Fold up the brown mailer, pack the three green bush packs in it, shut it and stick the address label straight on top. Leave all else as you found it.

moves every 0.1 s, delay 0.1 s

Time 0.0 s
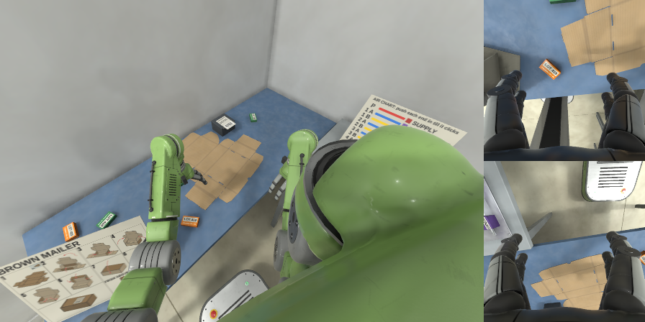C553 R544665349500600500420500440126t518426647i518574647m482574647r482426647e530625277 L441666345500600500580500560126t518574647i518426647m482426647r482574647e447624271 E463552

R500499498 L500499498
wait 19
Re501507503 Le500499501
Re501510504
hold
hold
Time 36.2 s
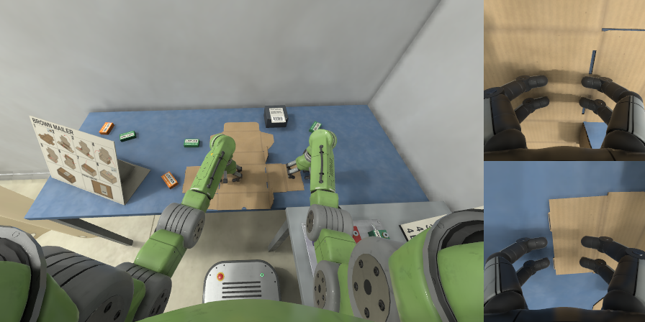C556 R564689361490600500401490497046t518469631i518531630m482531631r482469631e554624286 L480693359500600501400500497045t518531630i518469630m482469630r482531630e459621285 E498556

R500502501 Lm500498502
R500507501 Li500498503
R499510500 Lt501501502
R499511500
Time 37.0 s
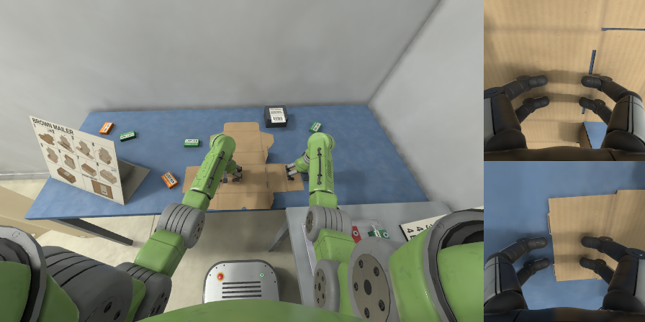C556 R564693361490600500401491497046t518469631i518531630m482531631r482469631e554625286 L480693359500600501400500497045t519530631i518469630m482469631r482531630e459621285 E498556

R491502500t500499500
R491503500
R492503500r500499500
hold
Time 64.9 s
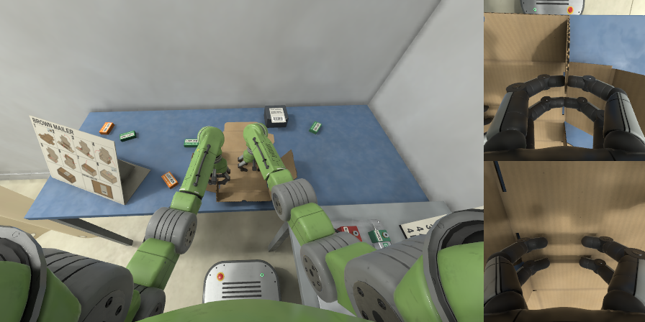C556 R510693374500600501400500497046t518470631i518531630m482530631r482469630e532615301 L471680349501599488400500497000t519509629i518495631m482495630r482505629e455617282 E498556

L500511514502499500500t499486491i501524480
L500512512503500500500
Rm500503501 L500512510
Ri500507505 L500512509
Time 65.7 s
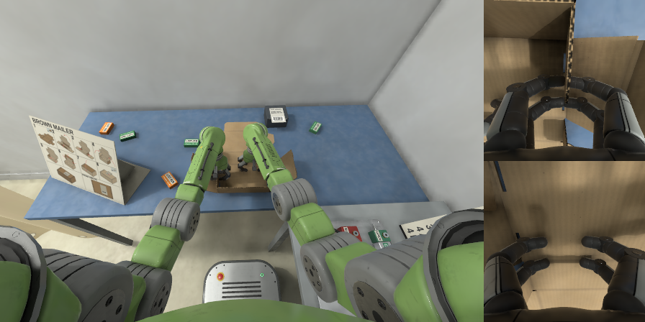C556 R510693373500600501400500497046t519469631i518531630m482531630r482469630e532615301 L471688358501600491400500497000t518509629i518495631m482495630r482505629e456618289 E498556

hold
hold
Rt500499502
hold
R501502495t499499502r500499502
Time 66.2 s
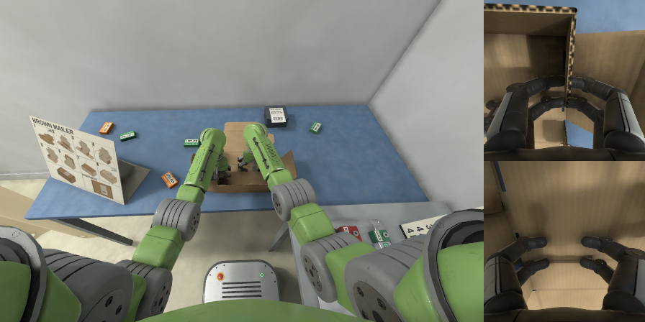C556 R510693373500600501400500497046t519469631i518531630m482531630r482469630e532615301 L471690359500600493400500497000t518509629i518495631m482495630r482505629e456619288 E498556

R500481495i500508505 Lt501486492i500524479
R500460496i500507504m500501500r500500501
R499445498t500500499i500498499m500498500r500501499 L500501498
R499450490t500501498i500494496m500498499
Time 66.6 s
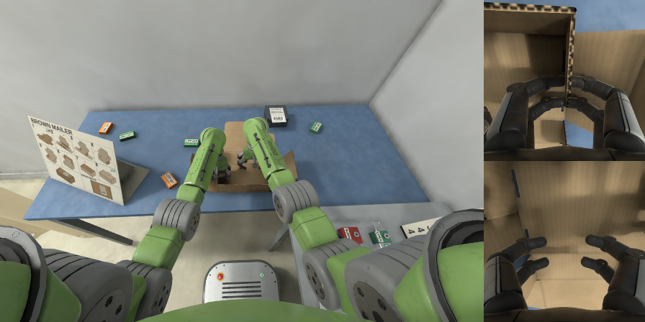C556 R511682371500600500400500497054t518468633i518538635m482533631r482468632e532613297 L471690358500600493400500497000t519509630i518495630m482495630r482505629e456619287 E498556

R499462478
R499478464t500500499i500496497
R498493453
R497502446
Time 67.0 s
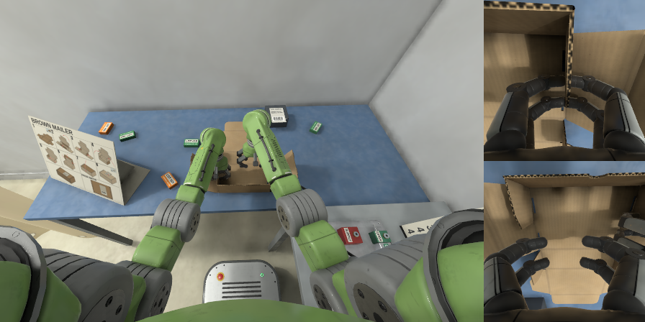C556 R510669361500600501400500497047t518469631i518532631m482531631r482468631e534610289 L471689358500600493400500497000t519509630i518495630m482495630r482505629e456619287 E498556

R497504444
R497503456
R499502477
hold
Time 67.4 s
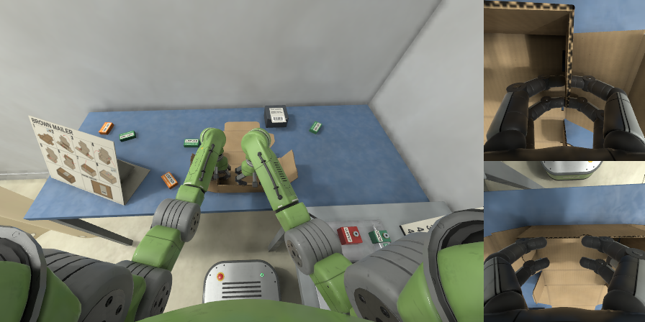C556 R509670343501600501400501497047t518469631i518532631m482531630r482468631e538613272 L471689358500600493400500497000t519509630i518495630m482495630r482505629e456619288 E498556

hold
R500500499
hold
hold
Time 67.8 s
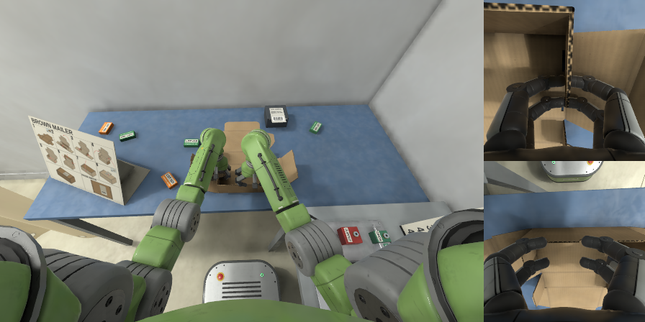C556 R509670342501600500400501497047t518469631i518532631m482531630r482468631e538613270 L471690358500600493400500497000t519509630i518495630m482495630r482505629e456619287 E498556

hold
hold
R500500499
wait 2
R500502499
R500506500500501500500
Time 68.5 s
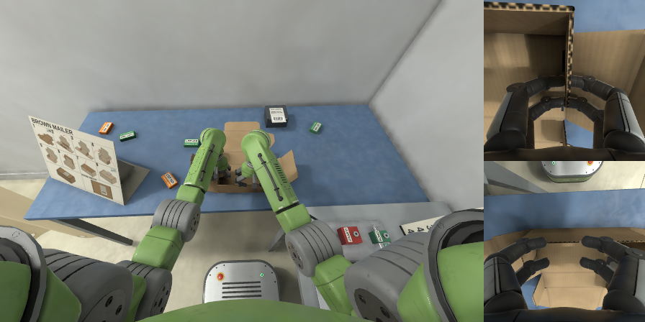C556 R509670342501600500400501497047t518469631i518532631m482531630r482468631e538613270 L471690358500600493400500497000t519509630i518495630m482495630r482505629e456619287 E498556

R501520501
R501535500
R500544499
R500542499 Lt499487492i500524478
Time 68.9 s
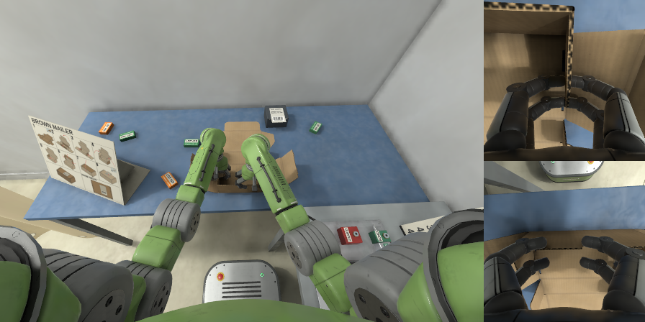C556 R509678342501600500400501498047t518469631i518532631m482531630r482468631e538616271 L471690358500600493400500497000t519509630i518495630m482495630r482505629e456619287 E498556

R500529499
R500516499
R500509499i500499500
R500508499
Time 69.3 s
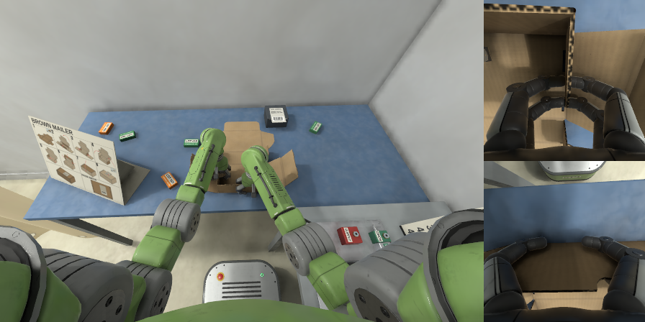C556 R509691342501600500400501498047t518469631i518532631m482531630r482468631e538621271 L471690358500600493400500497000t518509630i518495630m482495630r482505629e456619287 E498556

R500508499
R500508499
R500508499r500501501
Rm500500502
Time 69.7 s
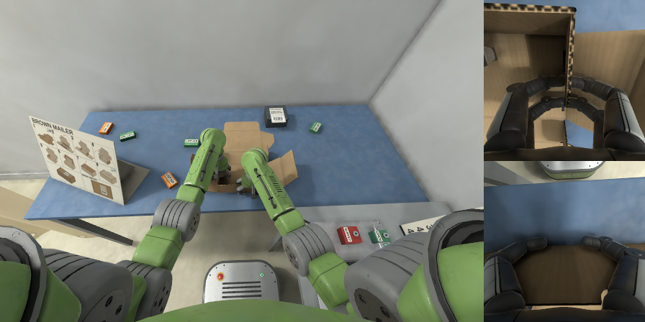C556 R509693343500600501400500498046t518469631i518531631m482531629r482468629e538622271 L471690359500600493400500497000t518509630i518495630m482495630r482505629e456619288 E498556

hold
Rm500500503r500501503
R501507499 Lt500490494i500519484m500518487r500482488
Rm500501504 Lt500496498i500508495m500507496r500493496
Rr500502503 Lt500501500i500500501m500500501r500500501
Lt500502500i500499500m500499500r500501500
Rm500501504 Lt500502500i500498500m500499500r500502500
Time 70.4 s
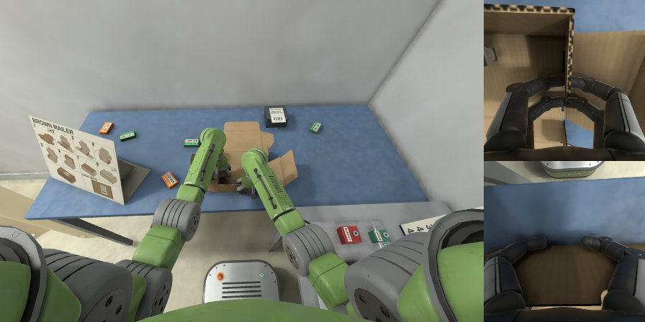C556 R509693343500600502400500498046t518469631i518531631m482531629r482468630e538622272 L471690359500600493400500497000t518510630i518495631m482494631r482506630e456619288 E498556

Rr500502503 Lt500502500i500497500m500498499r500502499
Lt500506500i500492499m500493499r500507499
Rr500502503 Lt500512502i500486500m500488500r500514500
Rm500502504r500502503 Lt500515501i500483500m500483500r500522500
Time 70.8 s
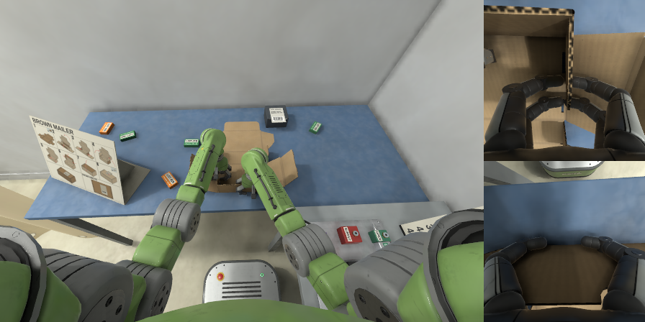C556 R509693343500600502400500498046t518469631i518531631m482531630r482468630e538622271 L471690359500600493400500497009t518515630i518490630m482490630r482510629e456619288 E498556

Ri500501499 Lt501516502i500481501m500481501r500528500
Rr500502503 Lt501512502i500486501m500485501r500526499
Lt500506502r500520499
Rt501501500i500501500m500502504 Li500496500
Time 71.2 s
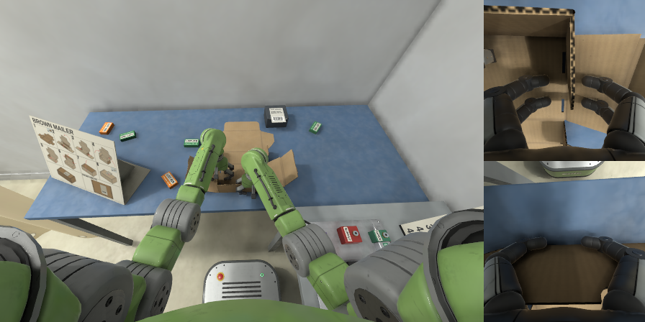C556 R509693343500600502400500498046t518469631i518531630m482531630r482469630e538622271 L471690359500600493400500497046t519532633i518470631m482470631r482538629e456619288 E498556

Lt500500499r500505500
L500500501t500499498r500502501
L499496505501500499500r500500501
Ri500500501 L499491509502500499500r500498502
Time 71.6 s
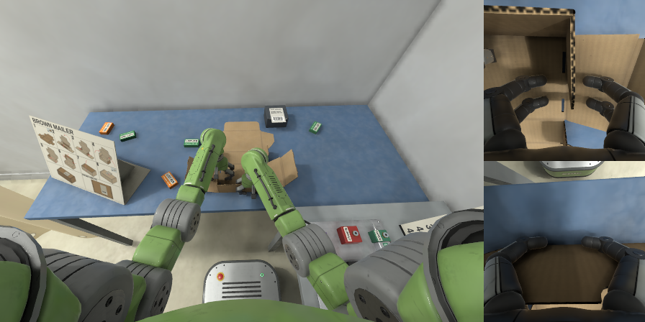C556 R509693343500600502400500498046t519470631i518531630m482531630r482469631e538622271 L471690359500600493400500497049t518532632i518468631m482468631r482542629e456619288 E498556

Rt500499500r500501503 L498488512503500500500r500493502
L498488512503500500500r500491501
L499488512503500500500r500492500
Rm500503504 L499488512503500500500r500495500
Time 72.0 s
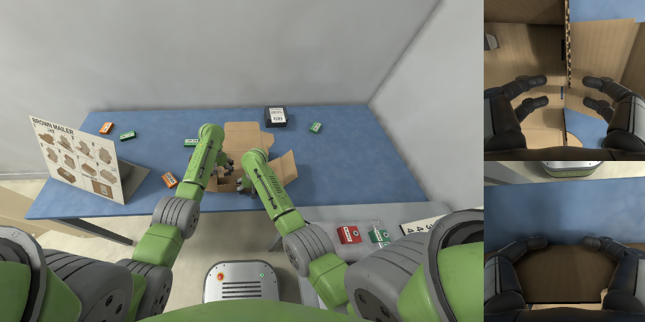C556 R509693343500600502400500498046t519469631i518531631m482531630r482469631e538622271 L470685363501600497400500497048t518532631i518468631m482468631r482536631e456618290 E498556

L499488512
Rt499500500 L499488512
L500488512
L500490513501500500500
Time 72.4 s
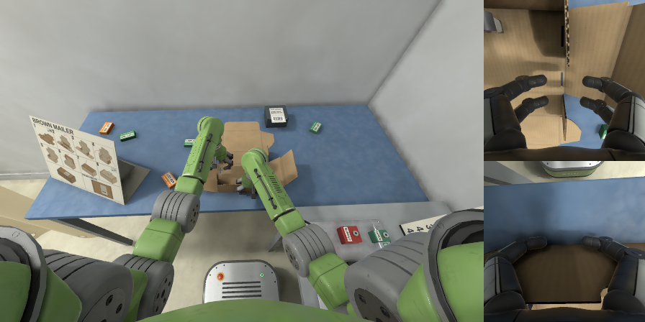C556 R509693343500600502400500498047t519469631i518531631m482531631r482469631e538622271 L470680368500600500400500497048t518532631i518468631m482468631r482533631e456615293 E498556

L500494521502500499500
L500499530504500498500
Rr500501502 L500501535505500498500
L500501533505500498500
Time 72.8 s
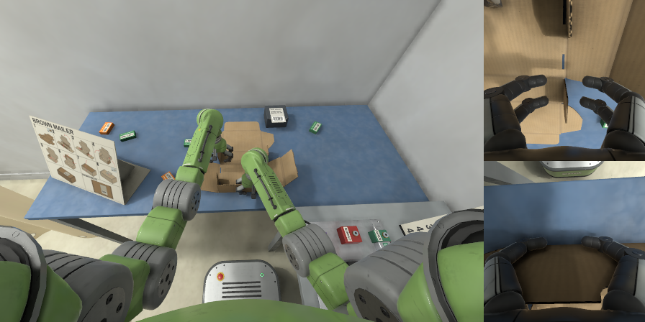C556 R509693343500600502400500498047t518469631i518531631m482531631r482469631e538622271 L470678378502600503400502497048t518532631i518468631m482468631r482533631e457612299 E498556

L500500521
Rm500504504 L500501508
hold
L500500500
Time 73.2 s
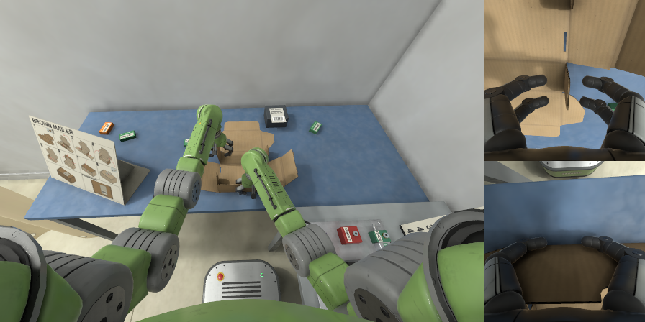C556 R509693343500600502400500498047t518469631i518531631m482531631r482469631e538622271 L470678385504600506400504497048t518532631i518468631m482468631r482533631e457609305 E498556

Ri500500499m500504503 Lm500506503r500494503
hold
Lm500506503r500494503
Lm500506503r500494503
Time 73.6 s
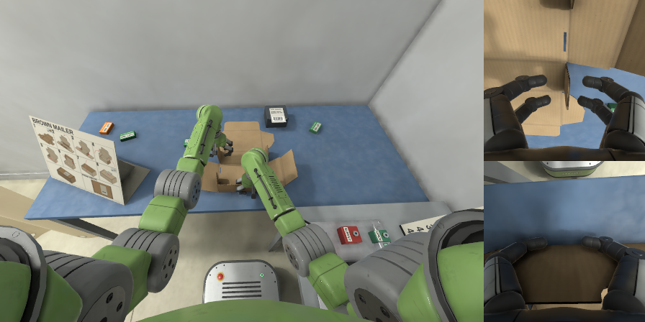C556 R509693343500600502400500498046t518469631i518531630m482531630r482469631e538622271 L470678385504600507400504497048t518532631i518468631m482472634r482528634e457609305 E498556

Lm500506503r500494503
Lm500506503r500494503
Rt501500501r500500502 Lm500506502r500494502
Ri500500501 Lm500506502r500494502
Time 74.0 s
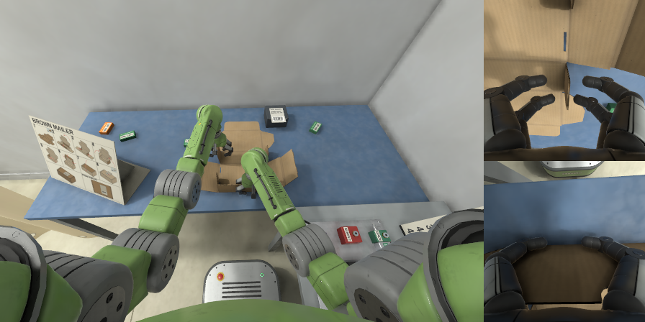C556 R509693343500600502400501498046t518469631i518531630m482531630r482469631e538622271 L470678385504600507400504497048t518532631i518468631m482478637r482522637e457609305 E498556

Rm500504504 Lm500506502r500494502
Lm500506502r500494502
Lm500507502r500493502
Lm500507502r500493502
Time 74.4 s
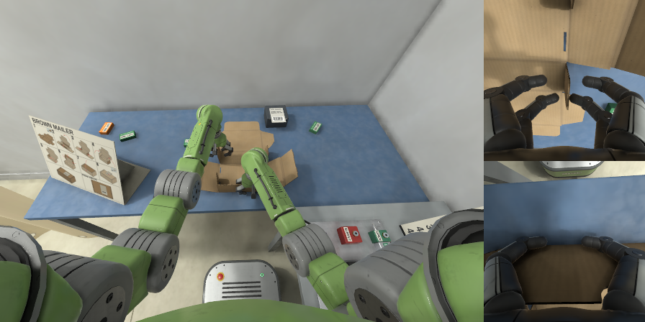C556 R509693343500600502400500498047t519469632i518531631m482531630r482469631e538622271 L470678385504600507400504497048t518532631i518468631m482485640r482516640e457609305 E498556

Ri500499500m500505504 Lm500507501r500493501
Lm500509499r500492499
Lm500510498r500491498
Rt499500501 Lm500510497r500490498
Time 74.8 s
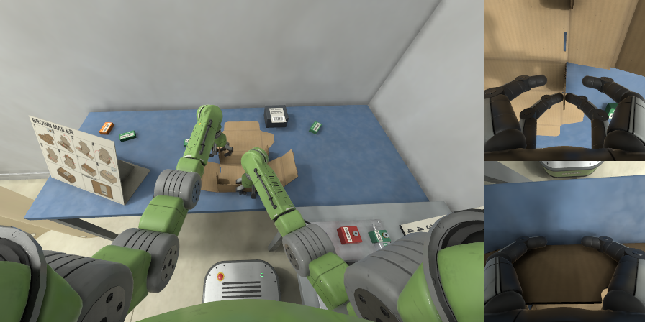C556 R509693343500600502400500498047t519469632i518531631m482531630r482469631e538622271 L470678385504600507400504497048t518532631i518468631m482492641r482509641e457609305 E498556

L500500499m500511496
Lr500489497
Rt499500500
hold
Lr500490495
L501501499
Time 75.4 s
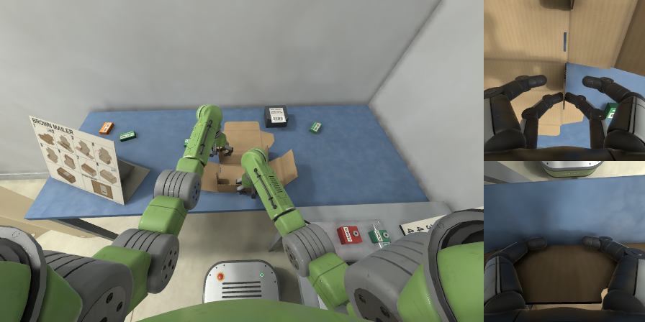C556 R509693343500600502400500498047t518468632i518531631m482531630r482469631e538622271 L470678385504600507400504497048t518532631i518468631m482493642r482507643e457609305 E498556

L501500498500500501500
Rt500500499i500499499 L502499497500500502500
L502498496500500503500
L501497492
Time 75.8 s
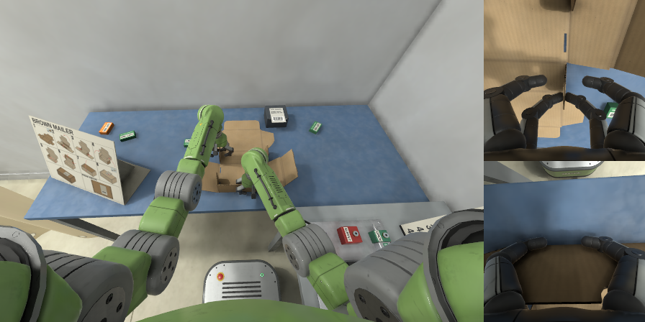C556 R509693343500600502400500498046t518468632i518531631m482531630r482469630e538622271 L471677384502600507400502497048t518532631i518468631m482493642r482507643e457610304 E498556

Rt501500500 L501494486
L501493480
Ri500501500r500499502 L500494477
Rm500506504 L501497477
